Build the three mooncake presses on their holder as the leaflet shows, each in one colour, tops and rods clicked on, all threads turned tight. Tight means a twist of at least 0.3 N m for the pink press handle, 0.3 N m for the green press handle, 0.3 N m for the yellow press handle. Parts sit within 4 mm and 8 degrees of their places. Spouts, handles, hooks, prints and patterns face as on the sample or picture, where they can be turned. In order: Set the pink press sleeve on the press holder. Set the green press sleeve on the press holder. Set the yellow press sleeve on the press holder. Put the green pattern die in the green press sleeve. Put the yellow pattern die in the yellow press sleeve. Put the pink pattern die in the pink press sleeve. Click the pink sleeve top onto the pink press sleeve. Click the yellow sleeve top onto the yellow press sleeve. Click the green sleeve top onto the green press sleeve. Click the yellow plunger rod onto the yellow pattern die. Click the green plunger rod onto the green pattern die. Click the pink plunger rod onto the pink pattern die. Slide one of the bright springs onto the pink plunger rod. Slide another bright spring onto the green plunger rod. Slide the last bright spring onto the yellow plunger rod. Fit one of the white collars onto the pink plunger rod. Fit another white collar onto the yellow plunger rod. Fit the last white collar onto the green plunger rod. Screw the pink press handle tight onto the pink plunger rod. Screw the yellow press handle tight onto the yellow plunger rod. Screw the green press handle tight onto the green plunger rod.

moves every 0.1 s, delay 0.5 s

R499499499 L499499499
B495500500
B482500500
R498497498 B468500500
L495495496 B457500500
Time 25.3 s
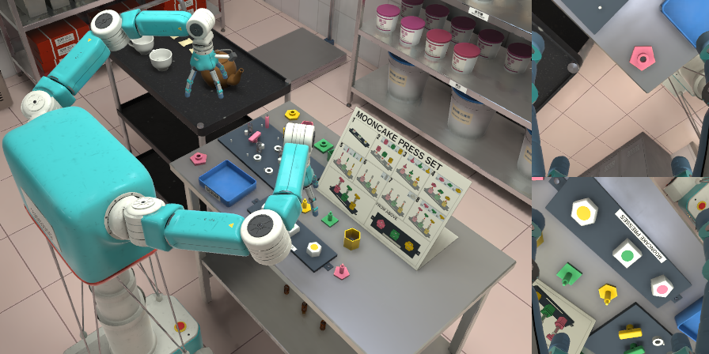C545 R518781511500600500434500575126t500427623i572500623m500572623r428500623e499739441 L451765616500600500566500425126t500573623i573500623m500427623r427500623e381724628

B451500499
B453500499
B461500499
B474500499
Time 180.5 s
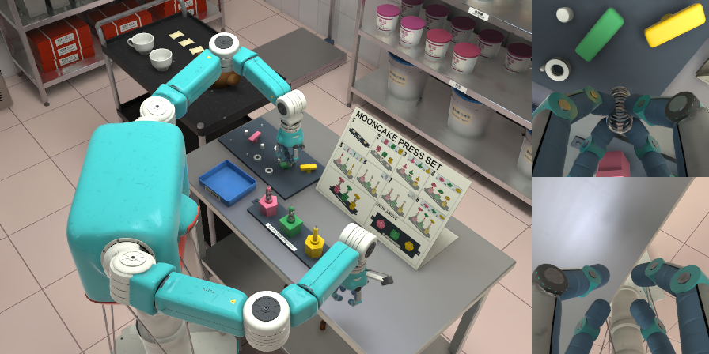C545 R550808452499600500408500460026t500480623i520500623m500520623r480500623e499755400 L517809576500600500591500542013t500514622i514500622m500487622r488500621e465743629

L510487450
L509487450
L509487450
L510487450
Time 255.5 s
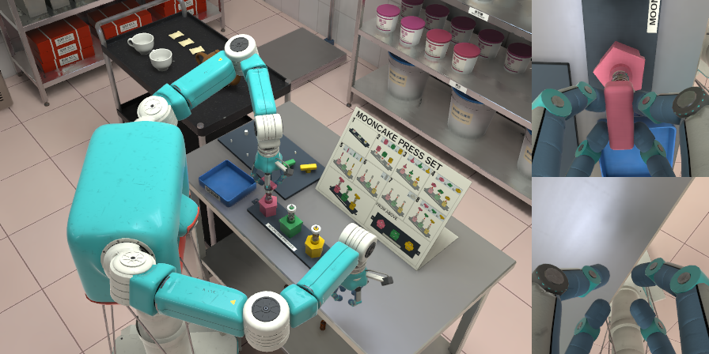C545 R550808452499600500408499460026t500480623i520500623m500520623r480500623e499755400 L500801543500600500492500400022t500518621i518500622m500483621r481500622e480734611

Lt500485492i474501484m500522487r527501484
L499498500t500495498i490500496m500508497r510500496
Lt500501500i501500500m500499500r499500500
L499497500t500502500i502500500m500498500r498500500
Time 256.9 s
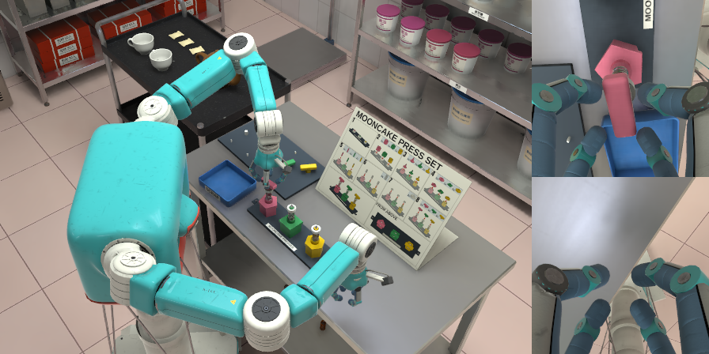C545 R550808452499600500408499460026t500480623i520500623m500520623r480500623e499755400 L500796543500600500486500401041t500528622i529500623m500474623r471500623e479733612

L512510523500484499500
L513510523500484500500
L513511524500483500500
L513511523500483500500
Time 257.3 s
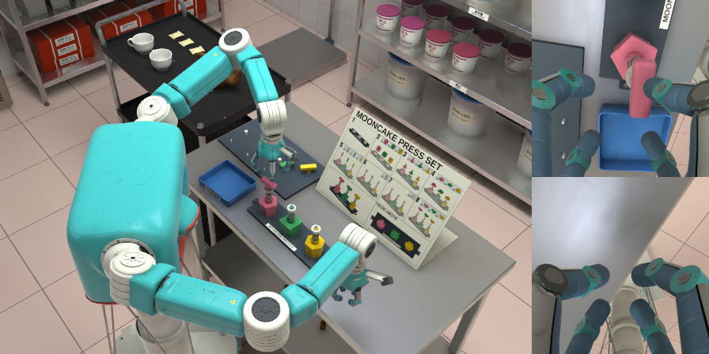C545 R550808452499600501408500460026t500480623i520500623m500520623r480500623e499755400 L503793548500600500508500400049t500531623i533500624m500469623r467500623e476731615

L512511522500483500500
L511512520500483500500
L509515517500483499500
L507518513500483499500
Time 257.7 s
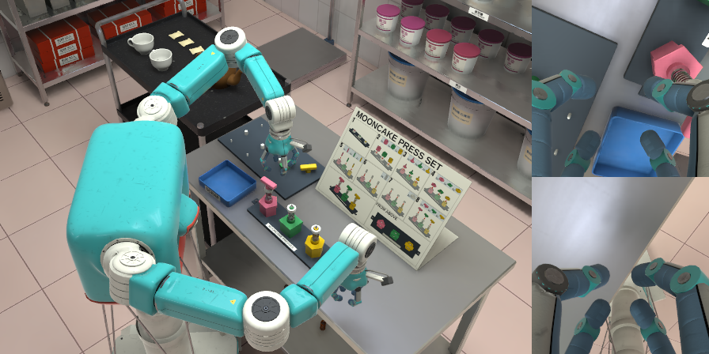C545 R550808452499600501408500460026t500480623i520500623m500520623r480500623e499755400 L509798559500600500533500406050t500531623i532500623m500468623r468500623e472733620

L505520509500484500500
L503520506500485500500
L501517503501488500500
L500512501500492500500
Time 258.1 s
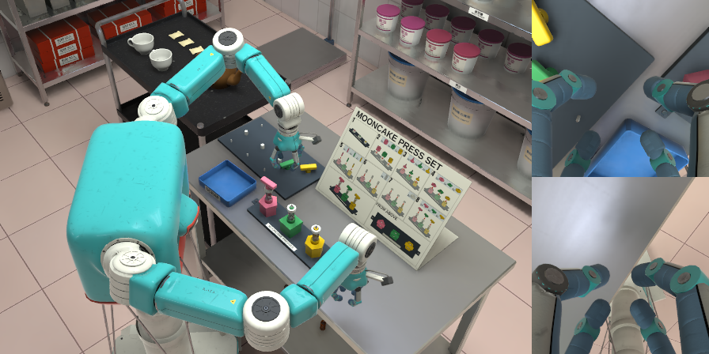C545 R550808452499600500408499460026t500480623i520500623m500520623r480500623e499755400 L514803568500600500554500416050t500531623i532500623m500468623r468500623e469737624

L499505500500496500500
hold
L499499500
hold
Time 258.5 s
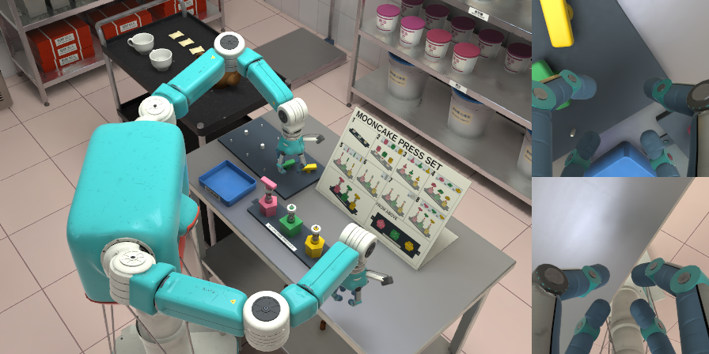C545 R550808452499600500408499460026t500480623i520500623m500520623r480500623e499755400 L517813573500600500575500434050t500531623i532500623m500468623r468500623e470741625

L500499501500500499500t500497500i496500500m500504500r504500500
L506499509498500498500t500493498i491500498m500508498r509500497
L513498518497501497500t500497500i497500500m500502500r503500500
L523498524496501496500t500493498i491500497m500509498r510500497
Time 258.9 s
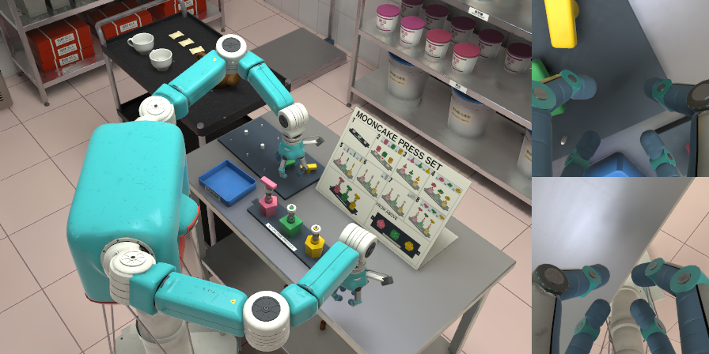C545 R550808452499600500408499460026t500480623i520500623m500520623r480500623e499755400 L518817574500600500580500440050t500531623i532500623m500468623r468500623e470742625

L529499525495501496500t500501501i502500501m500499501r498500501e496504504
L527499521495501496500e499502501
L520498515496501497500
L510498507
L502499502500500499500t500501500
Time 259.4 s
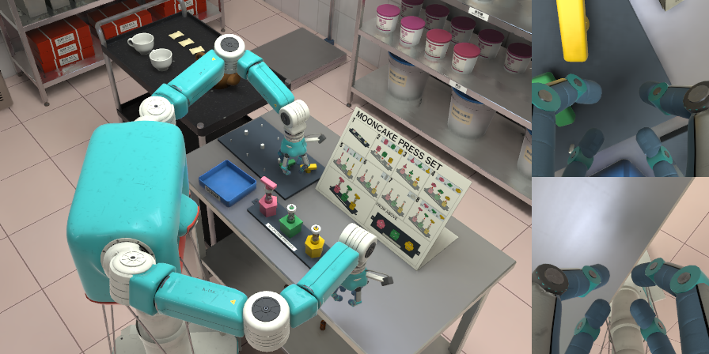C545 R550808452499600500408499460026t500480623i520500623m500520623r480500623e499755400 L521817578503600498580497440040t500527622i526500622m500473622r474500622e468743627

hold
hold
L499509500
L498519500
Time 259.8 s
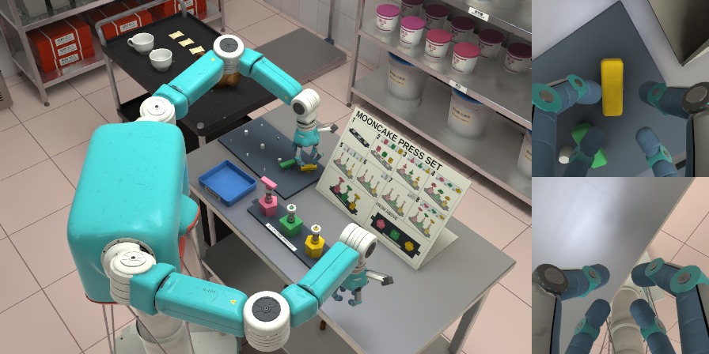C545 R550808452499600500408499460026t500480623i520500623m500520623r480500623e499755400 L532817587507599491578489439041t500527623i527500623m500473623r473500623e468744627

L498521500
L499516499
L499508499
L499502500
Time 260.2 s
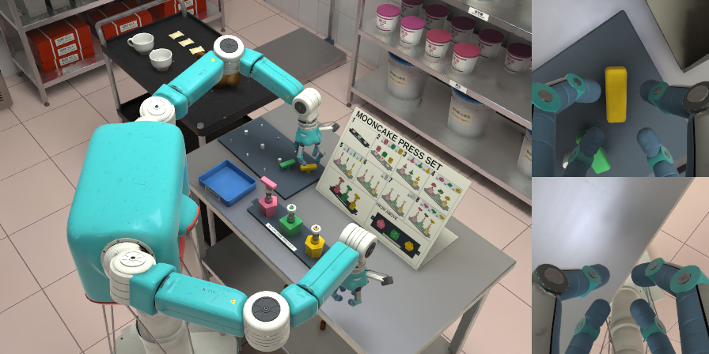C545 R550808452499600500408499460026t500480623i520500623m500520623r480500623e499755400 L533817588508599491578488439042t500528623i528500623m500472623r472500623e468745627

hold
hold
Lt500496500i496500500m500504500r504500500
Lt500495500i495500500m500509500r510500500
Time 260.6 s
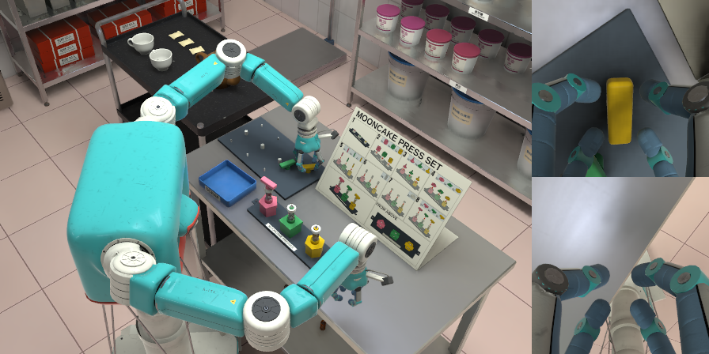C545 R550808452499600500408499460026t500480623i520500623m500520623r480500623e499755400 L533825588508599491578488439042t500528623i528500623m500472623r472500623e469748627

Lt500495500i495500500m500504500r505500500
Lt500495500i495500500m500505500r505500500
Lt500495500i495500500m500504500r504500500
Lt500497500i497500500m500502500r502500500
Lt500490495i485500493m500515493r516500493
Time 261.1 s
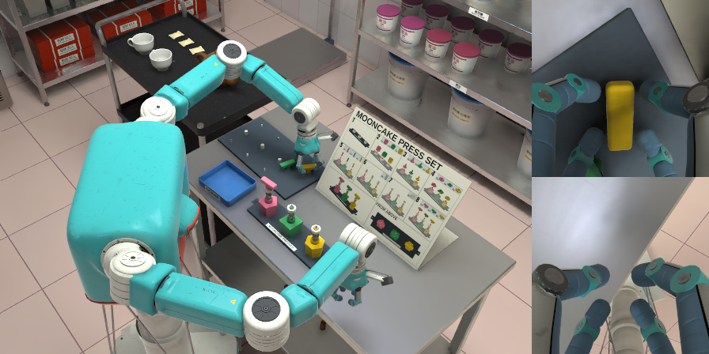C545 R550808452499600500408499460026t500480623i520500623m500520623r480500623e499755400 L533827587508599491578488439041t500527623i528500623m500473623r473500623e469749627

Lt500481489i472500483m500528483r528500482
L499497500t500480488i471500481m500530481r530500480
L499490500500499500500t500483490i474500484m500526483r526500483
L499481499500497500500m500527483r526500484
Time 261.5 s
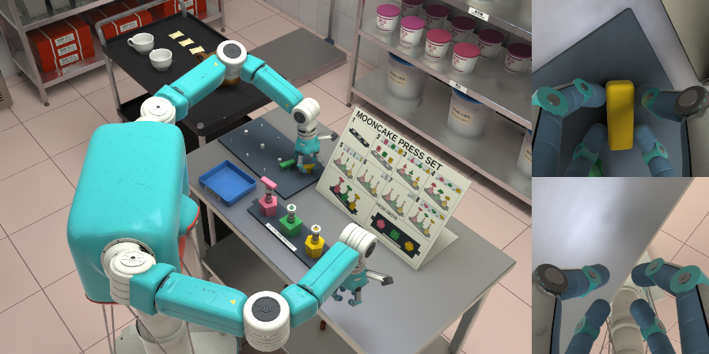C545 R550808452499600500408499460026t500480623i520500623m500520623r480500623e499755400 L533827587508599491578488439030t500521623i522500623m500478623r479500623e469749627

L499478495500491500500t500482489i473500483m500528482r527500482
L498478490500486500500t500481489i472500482m500529481r528500481
L499482481500483500500r529500481
L499487474500482500500i471500481
